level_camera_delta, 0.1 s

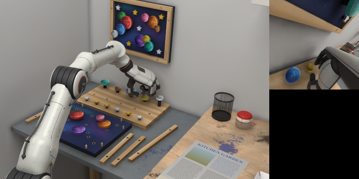R 68 828 1543, 3 99 14, 99 -4 10, 22, tips 24 36 155, 24 97 156, 9 62 105, -14 57 94, -30 56 84. Base. Camera 886, 2 46 89, 100 -3 0

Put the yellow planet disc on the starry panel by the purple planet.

R504501505501500499501t500499500i500500500m500500500r500500500l500500500 B500500500
